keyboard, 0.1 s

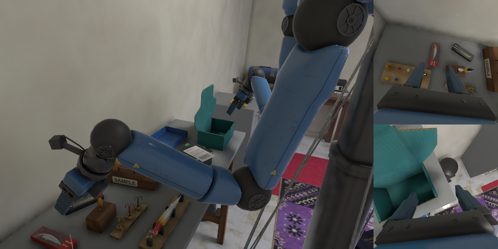R 275 411 1251, -33 89 32, 62 -6 78, 94. L -251 385 459, -53 82 21, 37 0 93, 54. Base. Camera 1402, 1 38 93, 100 -4 0

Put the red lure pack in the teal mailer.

L> a16 f18 w6
